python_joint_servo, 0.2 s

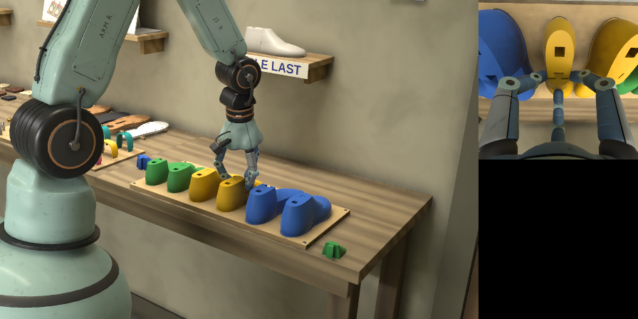R joints 14 12 125 12 25 -85, 382 -92 63, 15 1 -99, 48 87 8, 33, tips 0 -28 147, 23 14 147, -16 10 143. Torso joints 205. Base. Camera -596 -747 552, 77 53 -35, 57 -82 3
arm.servo_j([0.251, 0.207, 2.190, 0.209, 0.438, -1.488])
arm.gripper.move(0.033)
arm.move_thumb(0.000, -0.028, 0.147)
arm.move_index(0.023, 0.014, 0.147)
arm.move_middle(-0.016, 0.010, 0.143)
torso.move(0.205)
base.move(0.000, 0.000, 0.000)

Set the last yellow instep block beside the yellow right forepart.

arm.servo_j([0.251, 0.211, 2.193, 0.212, 0.430, -1.491])
arm.gripper.move(0.031)
arm.move_thumb(0.000, -0.028, 0.148)
arm.move_index(0.022, 0.015, 0.147)
arm.move_middle(-0.016, 0.009, 0.144)
